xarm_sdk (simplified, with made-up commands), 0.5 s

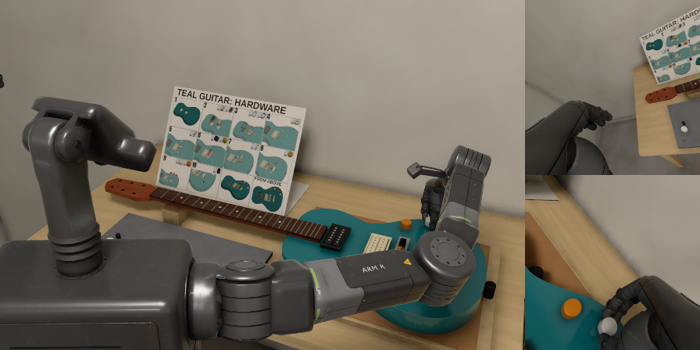R 508 -644 74, -5 6 -100, 100 -4 -5, 18, tips 15 29 124, 24 62 126, 7 63 125, -10 43 56, -22 42 51. L 389 268 460, 1 -1 -100, -100 0 -1, 96, tips 15 12 123, 21 -106 124, 4 -106 125, -13 -107 122, -28 -104 102. Base. Camera -529 -263 817, 86 2 -51, 1 -100 -2
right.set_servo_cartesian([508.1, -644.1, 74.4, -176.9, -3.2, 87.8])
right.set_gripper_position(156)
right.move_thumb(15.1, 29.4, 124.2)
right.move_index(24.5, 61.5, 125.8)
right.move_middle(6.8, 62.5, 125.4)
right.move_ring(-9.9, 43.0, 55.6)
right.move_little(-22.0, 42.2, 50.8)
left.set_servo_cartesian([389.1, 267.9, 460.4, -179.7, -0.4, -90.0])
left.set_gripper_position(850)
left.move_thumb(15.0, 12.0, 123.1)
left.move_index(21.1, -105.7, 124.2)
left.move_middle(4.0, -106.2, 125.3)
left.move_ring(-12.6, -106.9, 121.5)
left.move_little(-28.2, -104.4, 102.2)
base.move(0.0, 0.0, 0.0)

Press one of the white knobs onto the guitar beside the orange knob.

right.set_servo_cartesian([507.7, -644.2, 65.9, -176.9, -3.2, 87.8])
right.set_gripper_position(21)
right.move_thumb(16.9, 41.3, 121.2)
right.move_index(22.4, 54.5, 123.7)
right.move_middle(6.7, 58.2, 123.8)
right.move_ring(-10.0, 43.2, 55.4)
right.move_little(-21.4, 41.8, 50.8)
left.set_servo_cartesian([388.9, 267.8, 460.4, -179.6, -0.5, -90.0])
base.move(-0.1, 0.0, 0.0)
